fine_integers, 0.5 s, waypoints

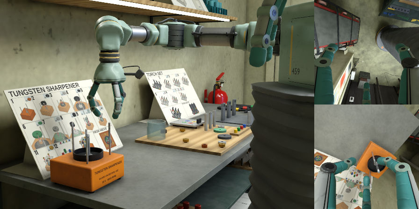R 560 -291 202, 1 0 -100, 65 76 0, 58, tips 0 -37 147, 32 18 147, -32 18 147. L 346 358 387, 0 0 -100, 0 -100 0, 142, tips 0 82 147, 71 -41 147, -71 -41 147. Base. Camera 604 796 397, -17 -97 -16, -99 17 0
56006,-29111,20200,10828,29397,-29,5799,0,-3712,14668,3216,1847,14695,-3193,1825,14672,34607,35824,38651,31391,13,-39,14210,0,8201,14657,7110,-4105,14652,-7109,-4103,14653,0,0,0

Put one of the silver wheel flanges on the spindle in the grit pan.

43308,-36286,17710,10731,29531,-57,3033,0,-2313,14318,1567,886,14199,-1545,866,14177,34567,35781,38684,31405,12,-39,14210,0,8202,14656,7110,-4105,14652,-7110,-4104,14652,-4,13,4
